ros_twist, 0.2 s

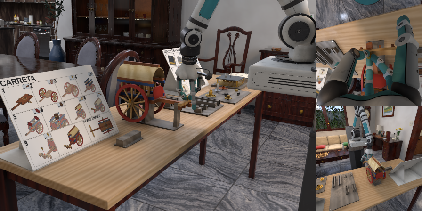R 444 44 947, 9 -18 -98, 92 38 1, 5, tips 0 -11 146, 93 -30 144, 6 8 146, -6 9 146, -89 -29 145. Base. Camera -82 1272 1276, 46 -85 -27, -88 -48 3

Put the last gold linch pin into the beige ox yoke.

twist: {linear: {x: 0.000, y: 0.000, z: 0.000}, angular: {x: 0.00, y: 0.00, z: 0.00}}
gripper: {position: 0.000}
thumb: {thumb_x: 0.000, thumb_y: -0.022, thumb_z: 0.023}
index: {index_x: 0.000, index_y: 0.000, index_z: 0.000}
middle: {middle_x: 0.012, middle_y: 0.018, middle_z: 0.017}
ring: {ring_x: -0.018, ring_y: 0.020, ring_z: 0.020}
little: {little_x: 0.000, little_y: 0.000, little_z: 0.000}
cmd_vel: {linear: {x: 0.000, y: 0.000}, angular: {z: 0.00}}
